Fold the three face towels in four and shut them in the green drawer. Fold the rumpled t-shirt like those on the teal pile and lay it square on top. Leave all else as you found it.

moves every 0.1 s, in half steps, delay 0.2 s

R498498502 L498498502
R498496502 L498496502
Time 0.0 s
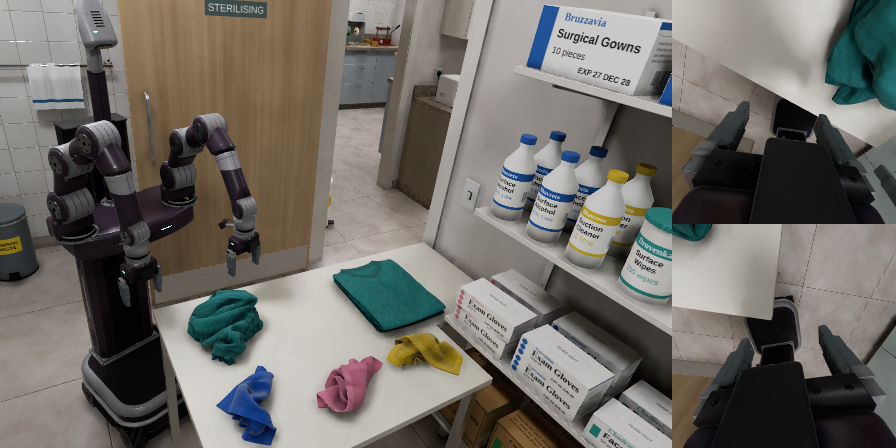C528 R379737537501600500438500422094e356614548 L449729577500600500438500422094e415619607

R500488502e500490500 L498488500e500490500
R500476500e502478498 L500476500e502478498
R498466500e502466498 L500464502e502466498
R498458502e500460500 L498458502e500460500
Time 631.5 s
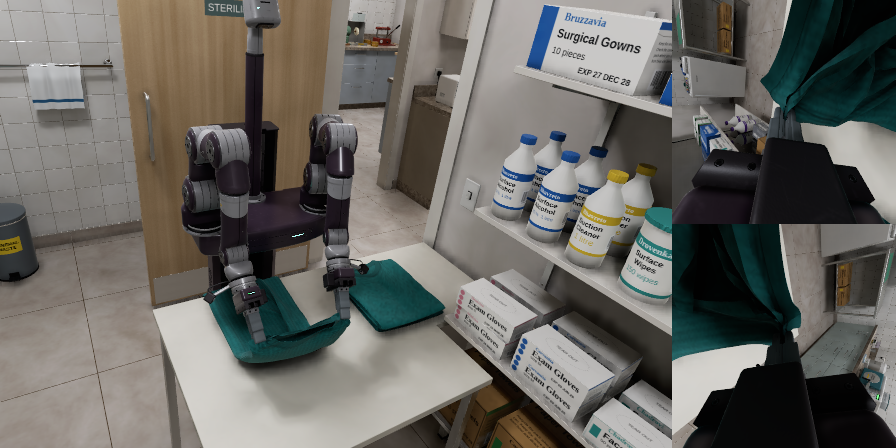C528 R480703466540568439534427441004e452596508 L532703495518567428466573559004e517600556

L495488507
R499496504
R500498502
hold
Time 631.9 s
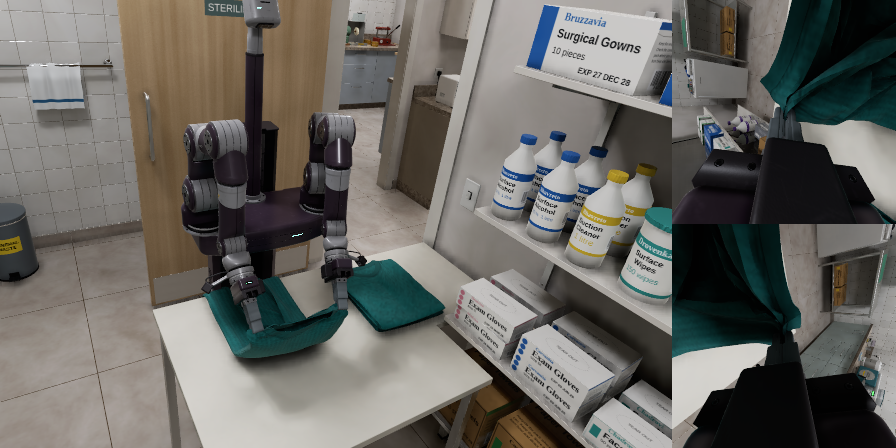C528 R478699469540567438534426442004e450592512 L530700498517566427466574558004e515596560

L500498502498500500500
hold
hold
hold
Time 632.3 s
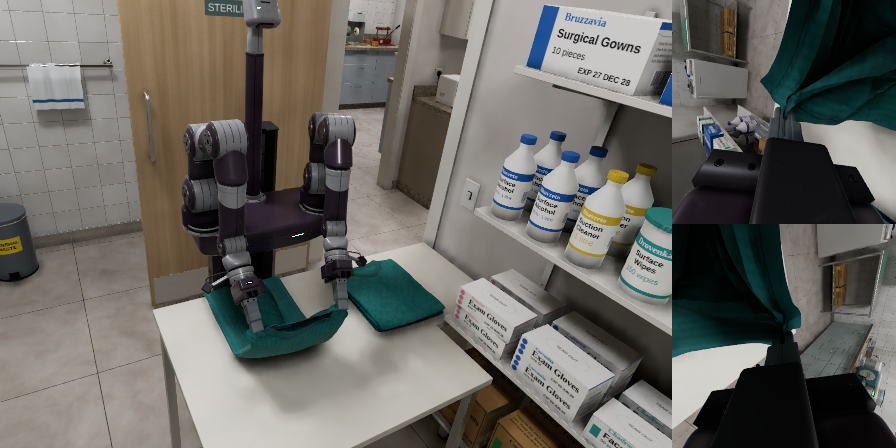C528 R478699469540567438534426442004e450592512 L530700498517565426466574558004e515596560

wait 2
B497500500
B488500500
B475500500
L496494509 B462500500
B452500499
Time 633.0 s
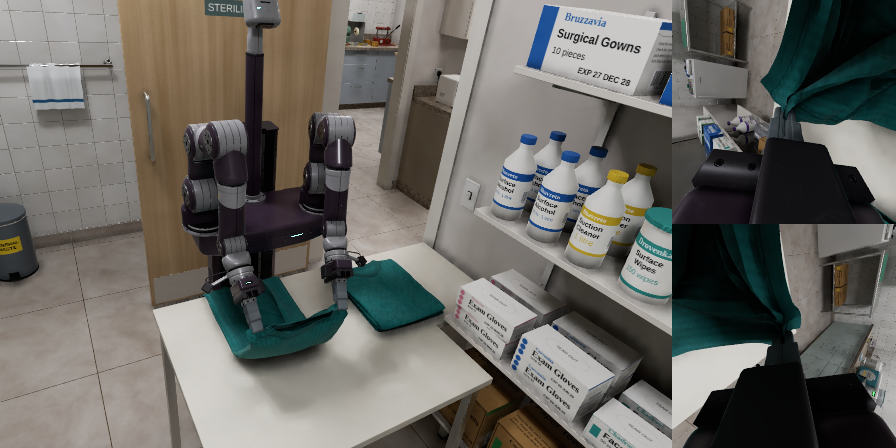C528 R477700471540567438534426442004e447592517 L529700500517566427466574558004e513596565

B444500499
B439500500
B438500500
B439501499
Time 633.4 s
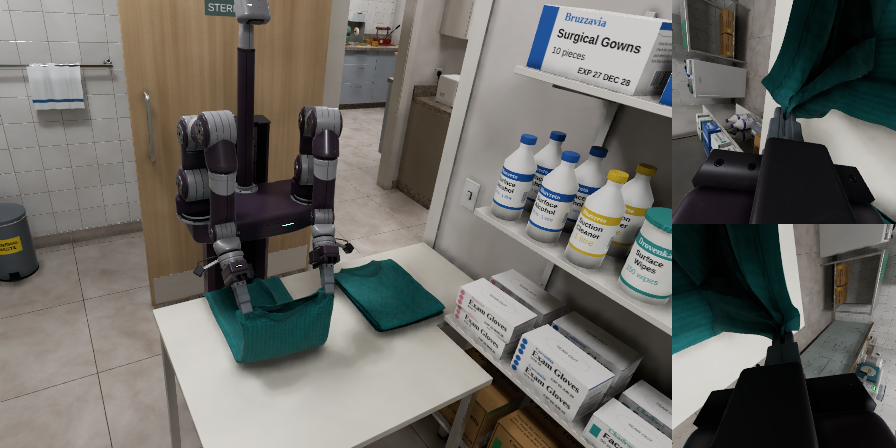C528 R467699488540567438534426442004e438592532 L519699517517565426467574558004e504595580

B442501499
B449500500
B458500500
B470500500
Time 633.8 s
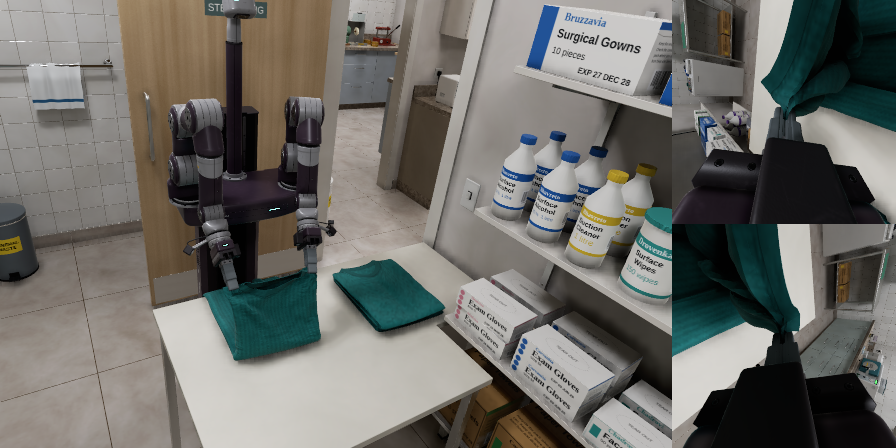C528 R452699514540567437534426442004e422592559 L504699543517565426467574558004e488596607

B482500500
hold
hold
hold
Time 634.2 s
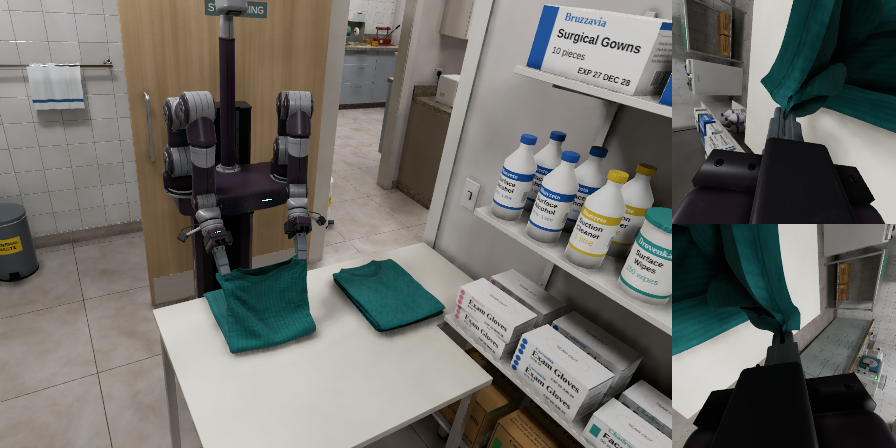C528 R446699524540567437534425442004e418592567 L498699553517565426467574558004e484596615

hold
hold
hold
hold
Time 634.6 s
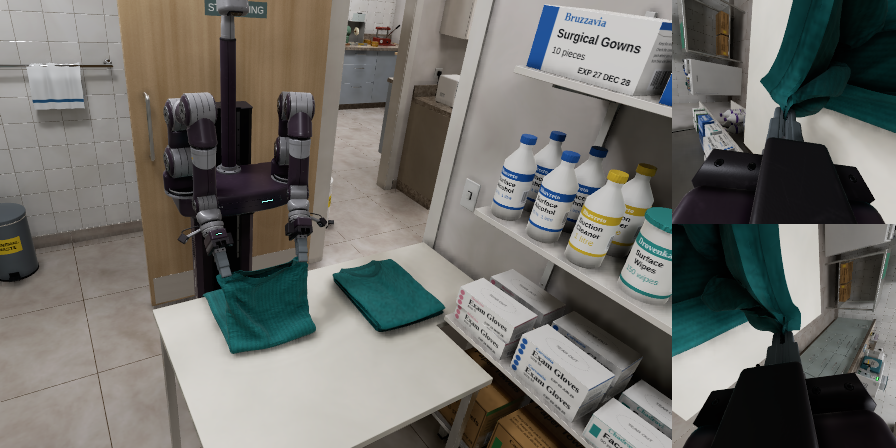C528 R447699523540567438534426442004e418592566 L499700552517566426467574558004e484596614

hold
hold
hold
hold
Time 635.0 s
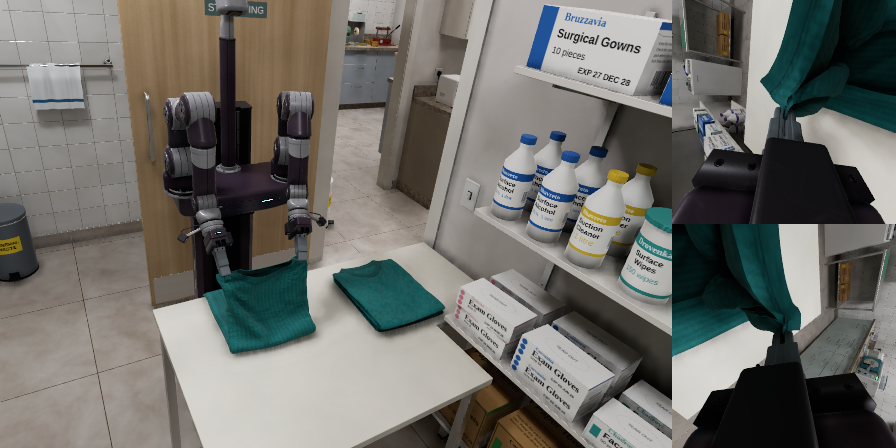C528 R446699523540567438534426442004e418592567 L499700552517565426467574558004e484596614

hold
hold
hold
hold
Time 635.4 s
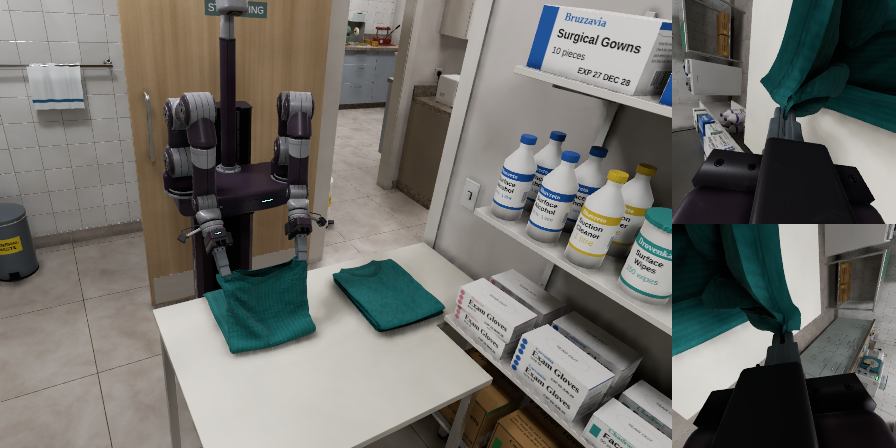C528 R446699523540567438534426442004e418592567 L499700552517565426467574558004e484596614

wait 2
R500498500 L500498500 B499500500
R503498496 L503498496 B498500500
R503498494 L503498494 B496500500
R503498494 L503498494 B495500500
R503498493 L505496493 B494500500
R506496491 L508496491 B493500500
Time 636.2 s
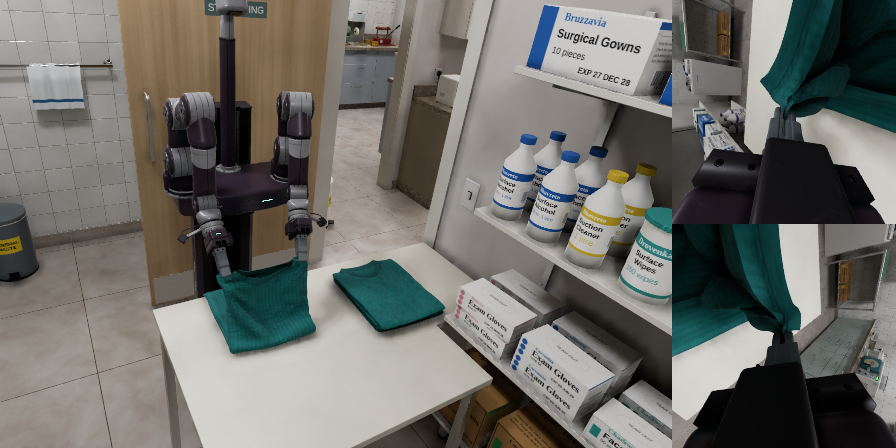C528 R447699523540567438534426442004e418592567 L499700552517566426467574558004e484596615

R508496487 L508498489 B492500500
R509498485 L508498487 B491500500
R509498485 L509498485 B490500500
R509498485 L509498483 B490500500
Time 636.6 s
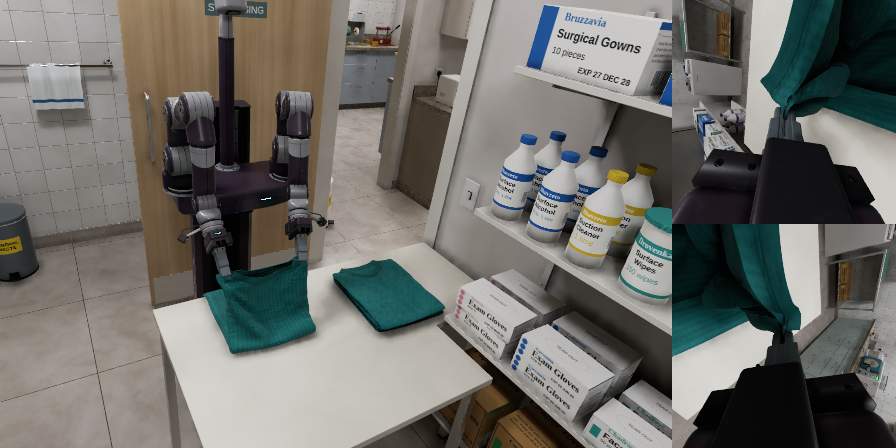C528 R447699523540567438534426442004e416592569 L499700552517565426467574558004e483596617

R509498483 L510498481 B489500500
R512498480 L512498480 B487500500
R512498478 L514498480 B486500500
R512496480 L514496480 B486500500
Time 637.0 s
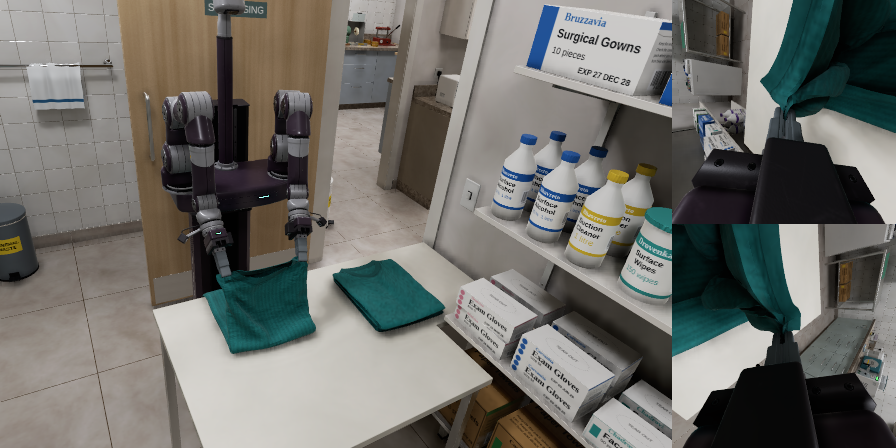C528 R447699523540567438534426442004e414593572 L499700552517566426467574558004e482597619

R512496478 L512498478 B486500500
R515498476 L515498474 B485500500
R515498474 L515498474 B484500500
R515498474 L515498476 B484500500
